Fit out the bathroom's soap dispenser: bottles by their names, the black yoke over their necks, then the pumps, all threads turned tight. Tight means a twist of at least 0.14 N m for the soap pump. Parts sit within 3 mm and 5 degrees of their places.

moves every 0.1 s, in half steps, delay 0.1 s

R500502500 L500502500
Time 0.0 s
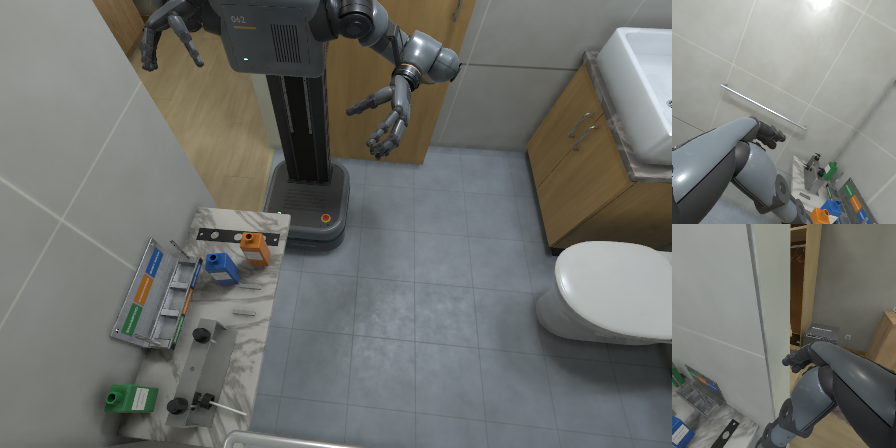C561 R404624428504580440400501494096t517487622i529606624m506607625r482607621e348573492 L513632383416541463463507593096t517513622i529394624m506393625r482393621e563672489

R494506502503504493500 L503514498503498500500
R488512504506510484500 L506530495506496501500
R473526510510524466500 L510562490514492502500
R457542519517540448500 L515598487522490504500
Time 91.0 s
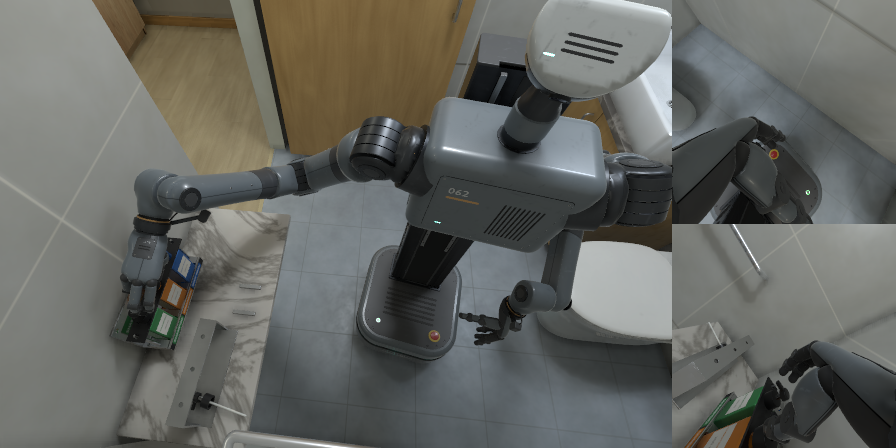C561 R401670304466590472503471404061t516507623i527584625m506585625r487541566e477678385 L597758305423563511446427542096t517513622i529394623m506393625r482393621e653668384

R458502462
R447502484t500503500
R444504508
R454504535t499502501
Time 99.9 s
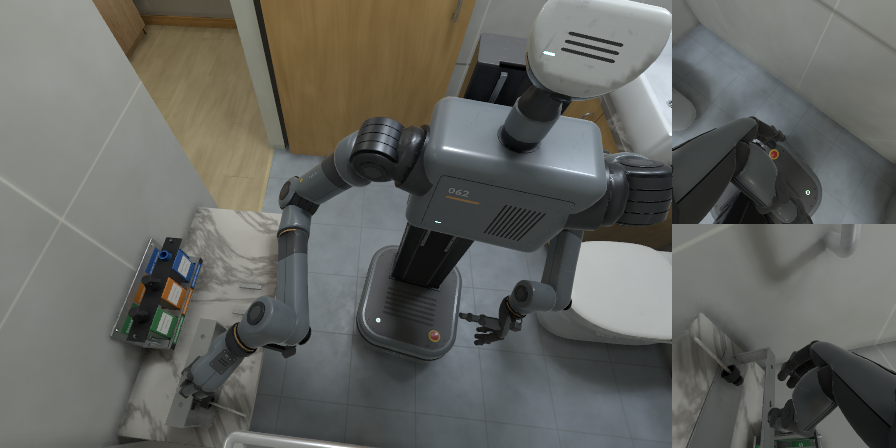C561 R429693268436575515454478414039t516519623i526574624m506574625r487540567e475681368 L597758305423563511446427542096t517513622i529394623m506393625r482393621e653668384

R506582439520498518500e503504432
R494564457510500510500e501500453
R488544477
R490522490
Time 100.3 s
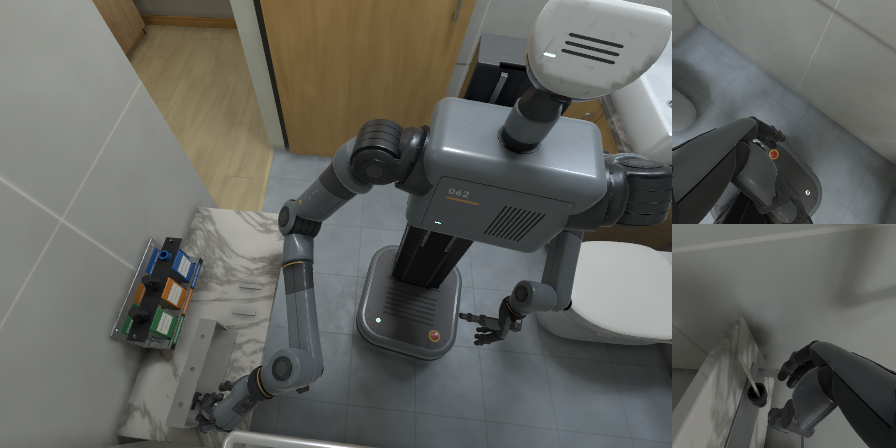C561 R431708255426562525457485411039t516519623i526574624m506574625r487540567e475682354 L597758305423563511446427542096t517513622i529394623m506393625r482393621e653668384

R495510496
R499504498
hold
hold
hold
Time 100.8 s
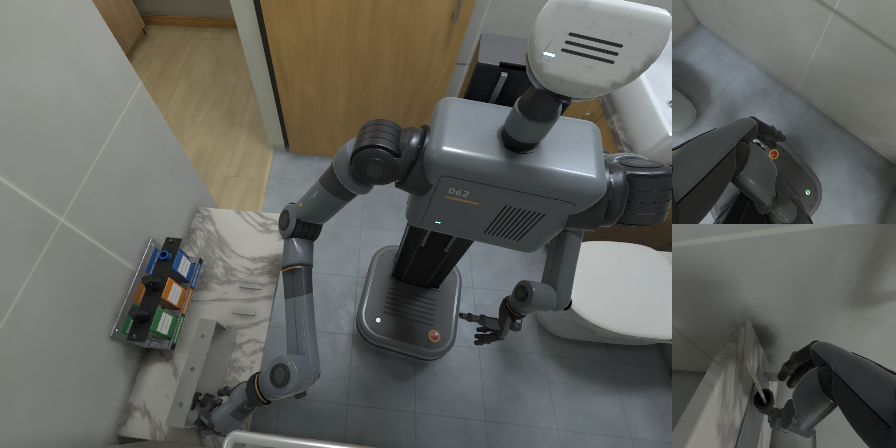C561 R430711254426563525457485411039t516519623i526574624m506574625r487540567e476682353 L597758305423563511446427542096t517513622i529394623m506393625r482393621e653668384

Rt501500500
Rt501497501i501505502m500496498
Rt500487502i501514503m500483487
Rt500477501i502522501m500471468
Rt500474498i502521498m500477460
Rt501481497i502516497m500489467
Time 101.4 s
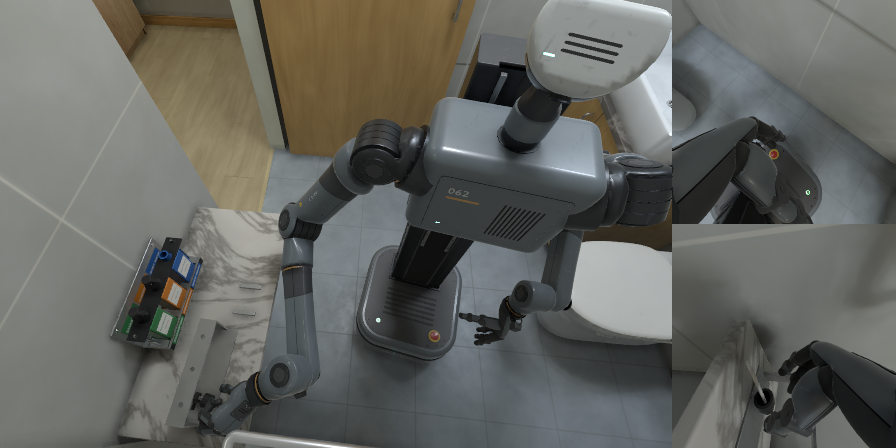C561 R430711254426563525457485411050t516506625i527589627m506555609r487540567e476682353 L597758305423563511446427542096t517513622i529394623m506393625r482393621e653668384

Rm500497486
Rm500499494
Rm500500497
Rt500502501i500498501
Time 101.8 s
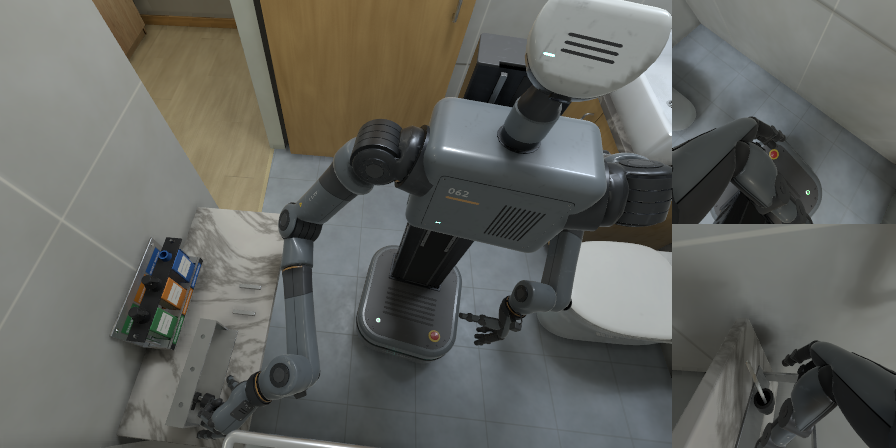C561 R430711254426563525457485411070t517487622i529605624m506543578r487540567e476682353 L597758305423563511446427542096t517513622i529394623m506393625r482393621e653668384

R500502500500498500500
R501502502502496499500i500496501m500500499
R500504503502494499500t500506501i500496500
R500504503500492500500t499506501i499494500
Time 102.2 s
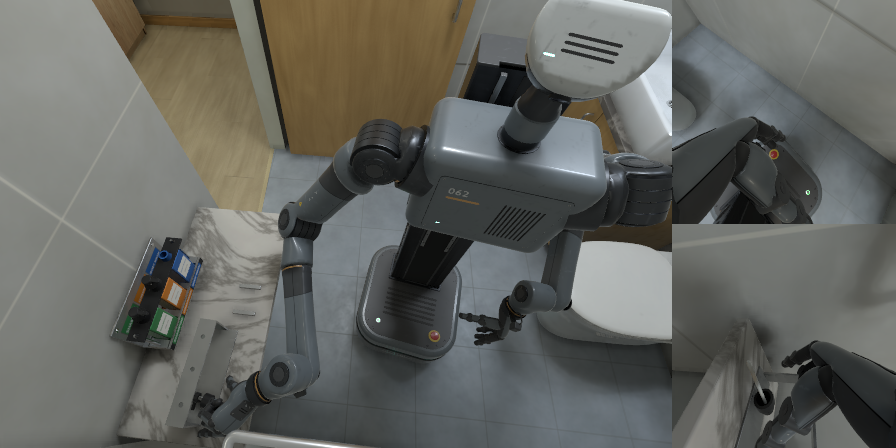C561 R430711254426563524458485410067t517489623i529601625m506544575r487540567e475682353 L597758305423563511446427542096t517513622i529394623m506393625r482393621e653668384

R501504504500490500500i500499499
R501502504499490498500t500506501i500497499
R499504506499492498500t500508500i499493499
R500504503500492500500i499489500
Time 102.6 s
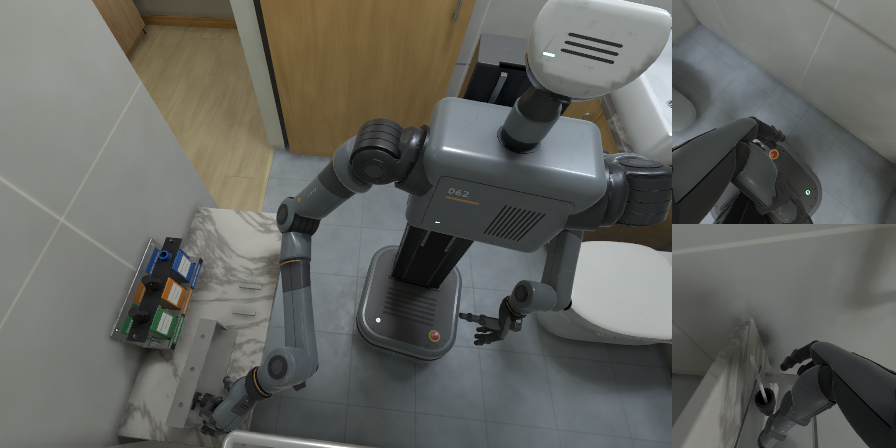C561 R430712255425563520464485408059t517495623i528596625m506544575r487540567e474681357 L597758305423563511446427542096t517513622i529394623m506393625r482393621e653668384

R500504503500490500500t500502499i499489500
R501504504499490498500t500499500i500494500m500500499
R499504506499492498500t500499500i500500499m500500501
R498504504500492500500t500506500i500496500m500500501
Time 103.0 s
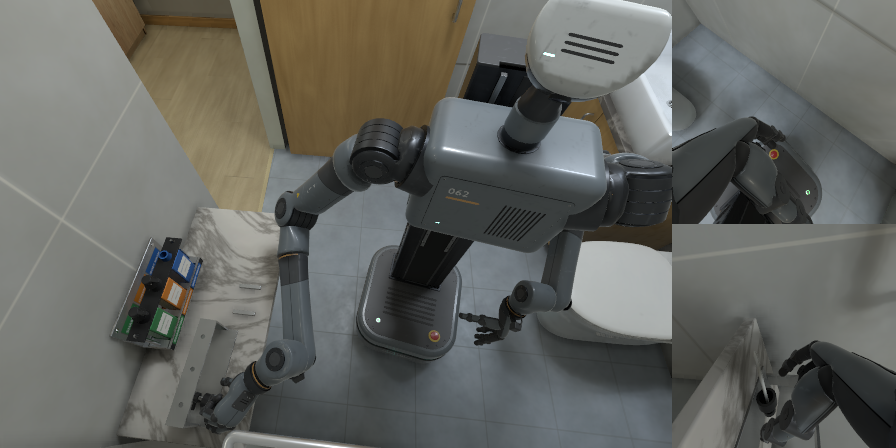C561 R430712255424564514471485406046t517501624i527583625m506544575r487540567e473680361 L597758305423563511446427542096t517513622i529394623m506393625r482393621e653668384

R491510504500494500500t500508499i500495500
R482516503500496500500t500508499
R475522503t500508499i500495500m500500499
R475524503t500509500i500494500
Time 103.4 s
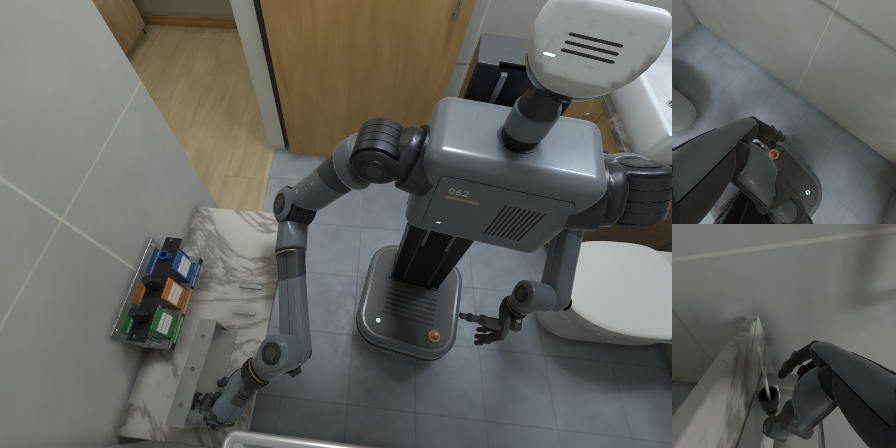C561 R428714256424564510475485404036t517509624i526579625m506544575r487540567e472679363 L597758305423563511446427542096t517513622i529394623m506393625r482393621e653668384

R480522502t500509500i499489500
R486516501t500510500i499488500
R493508500t500510500i500495500
Rt500510500i500495500
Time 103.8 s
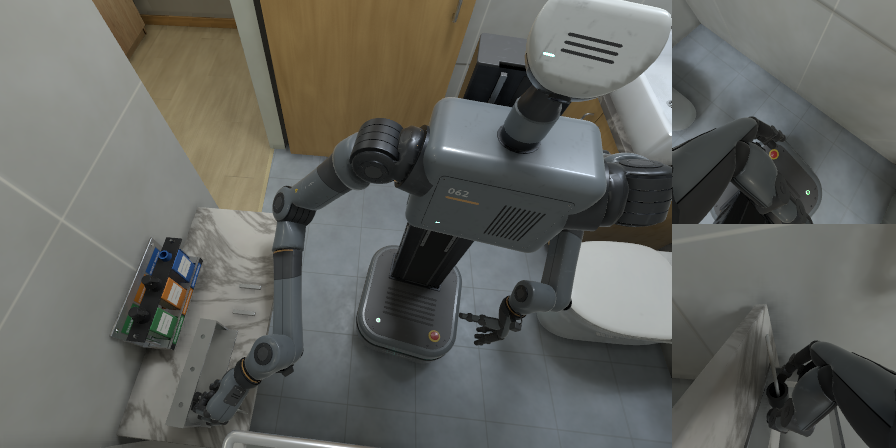C561 R424718257424564510475485404022t517518624i526570625m506544575r487540567e472679363 L597758305423563511446427542096t517513622i529394623m506393625r482393621e653668384

Rt500504499i499492498
Rt501512496i498480493m500500497r500500497
Rt503523493i498472488
Rt504524493i498476490m500500497r500500497
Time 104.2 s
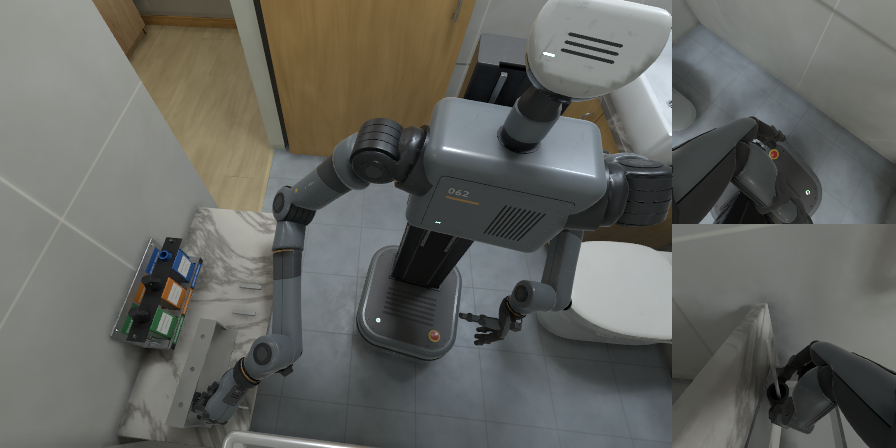C561 R423718257424564510475485404015t516522624i525564625m506544574r487540566e472679363 L597758305423563511446427542096t517513622i529394623m506393625r482393621e653668384

Rt505526492i498477490m500500497r500500497
Ri498477490m500500497r500500497
Rt506525492m500500497r500500497
R504500505497502500500
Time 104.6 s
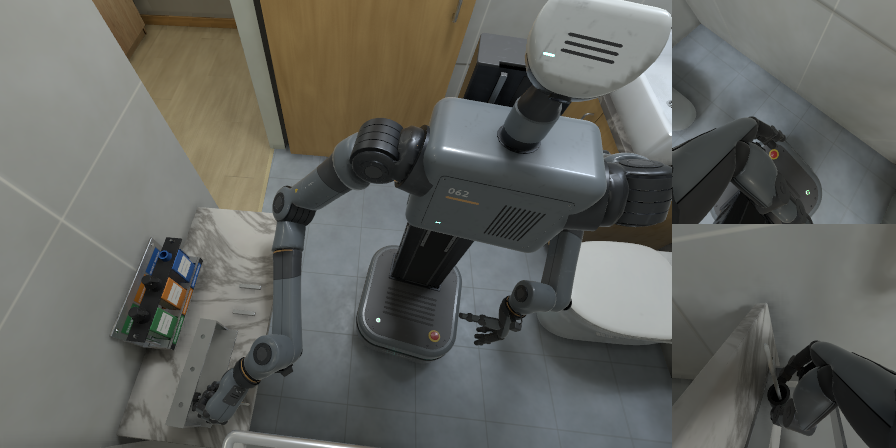C561 R423718257424564510475485404014t514523623i525562624m506544570r487540562e472679363 L597758305423563511446427542096t517513622i529394623m506393625r482393621e653668384

R508496514494506502500t507523494i498478491m500500497r500501497
R521488532487514507500
R531480549483522510500t507521495i499480492m500500497r500501498
R539476565480532510500t506521495r500501498e531518537
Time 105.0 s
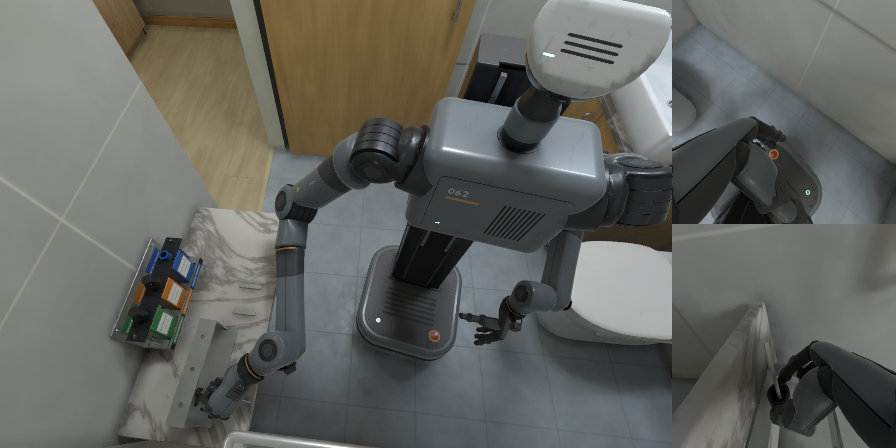C561 R425716260423563511471480407014t515523623i525563624m506544566r487541558e474680366 L597758305423563511446427542096t517513622i529394623m506393625r482393621e653668384

R544476575481538508500t505520495i498482493m500501498r500501499
R543482580486542505500r500501499
R538488584491544501500
R530494587495546496500t505522494i499480492
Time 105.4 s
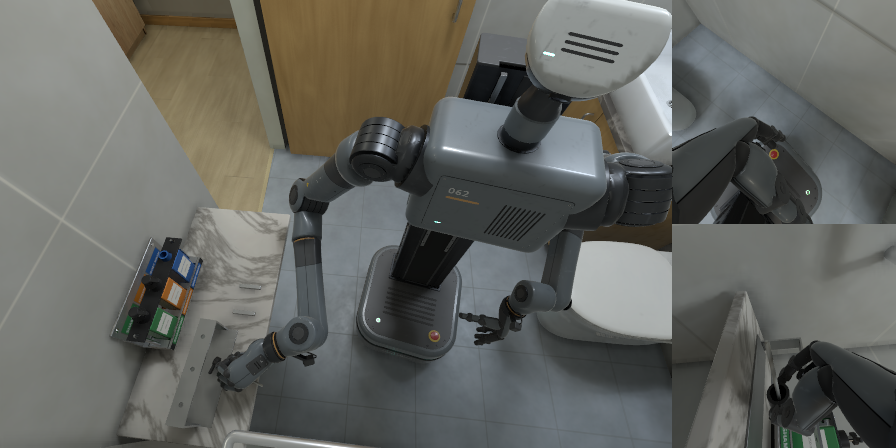C561 R433711273423561520453467418015t516522623i525563624m506545564r487542557e482685374 L597758305423563511446427542096t517513622i529394623m506393625r482393621e653668384

R523498590494548492500t505523494
R508502593492548489500i498479491e536512519
R492506592490546490500
R475508592493546493500
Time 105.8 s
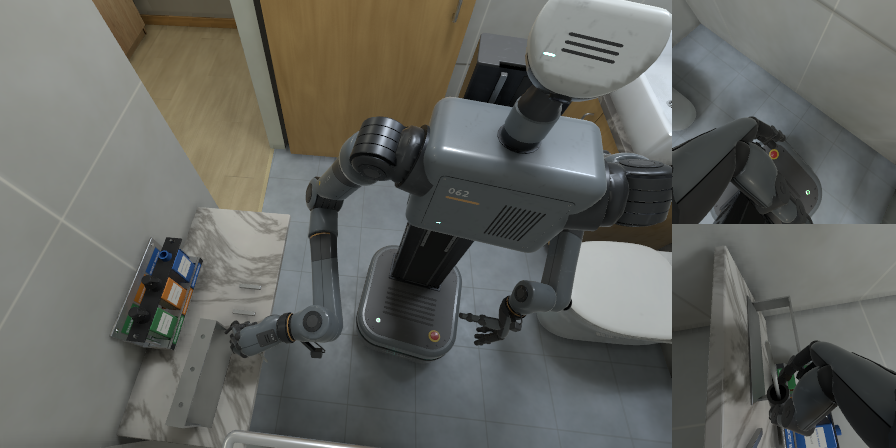C561 R439710295438566542425465444015t516522623i525563624m506545564r486543556e491688378 L597758305423563511446427542096t517513622i529394623m506393625r482393621e653668384

R465508589498546497500
R459512586504546499500
R454514583510546497500e521512485
R451520582513546491500e532520469
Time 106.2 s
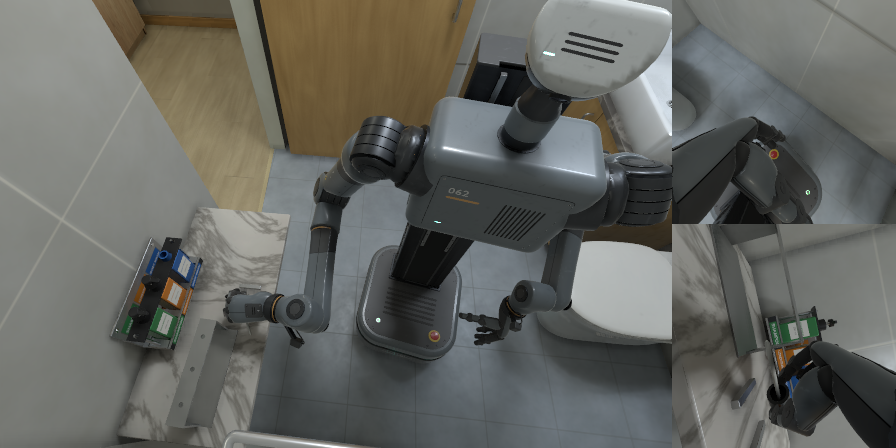C561 R434711315456569557410466473015t516522623i525563624m506545564r486543556e495689381 L597758305423563511446427542096t517513622i529394623m506393625r482393621e653668383

R451526579513544483500e537522456
R454530573512538479500e525518452
R461530562509532479500e502508462
R473522541506522484500e493504473
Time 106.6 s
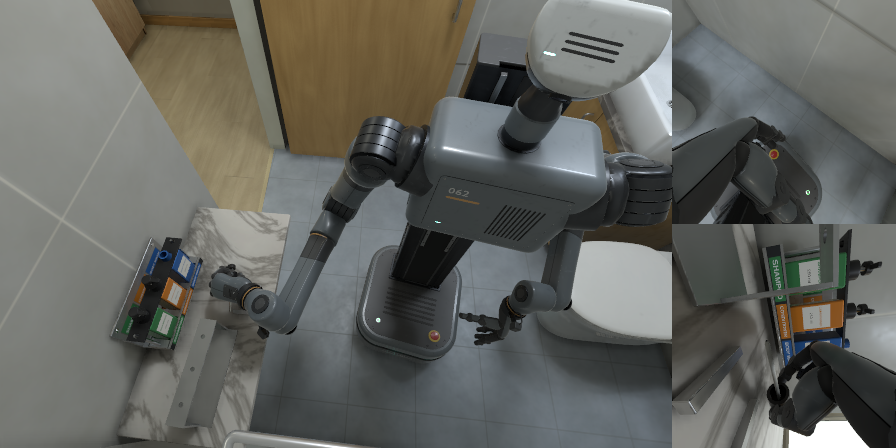C561 R425715331481567572403475498015t516522623i525563624m506545564r486543556e502693373 L597758305423563511446427542096t517513622i529394623m506393625r482393621e653668384

R485512523503512490500e499502481
R494506509e507504485
Re509504489
R500502500500500500500
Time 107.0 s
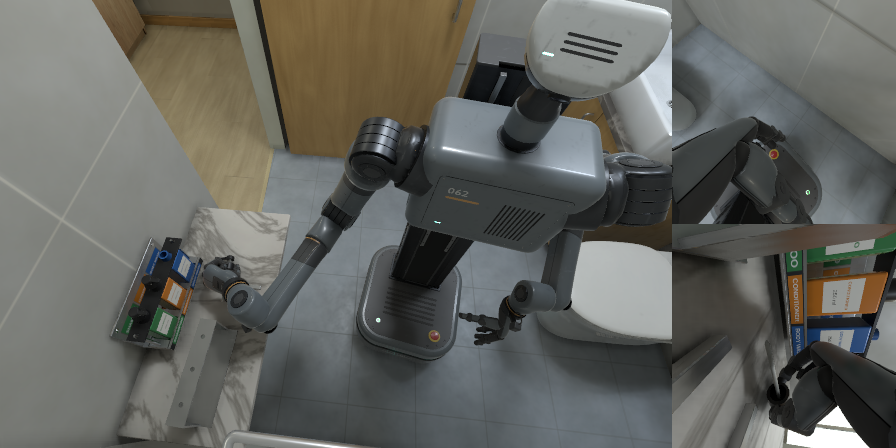C561 R421718339499565576402485511015t516522623i525563624m506545564r486543556e502694369 L597758305423563511446427542096t517513622i529394623m506393625r482393621e653668384

hold
hold
hold
hold
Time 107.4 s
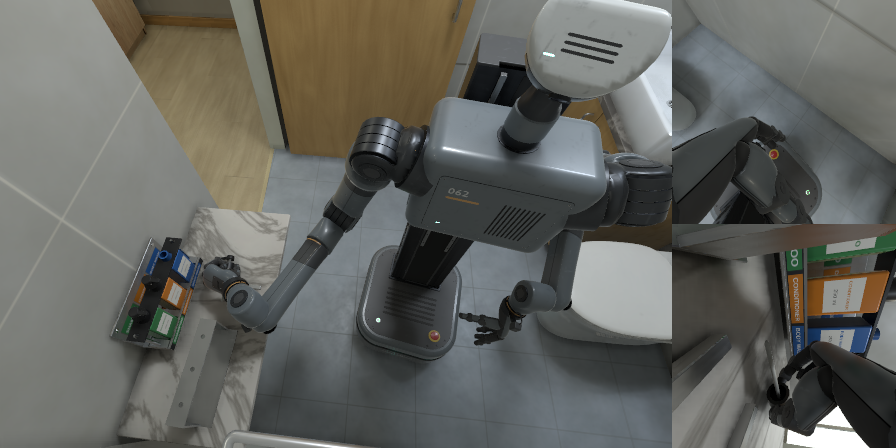C561 R421718339499565576402485511015t516522623i525563624m506545564r486543556e503695368 L597758305423563511446427542096t517513622i529394623m506393625r482393621e653668384

hold
R500504500t504518496i498484494
Rt501506499i499494498
Rt500499500i500501500
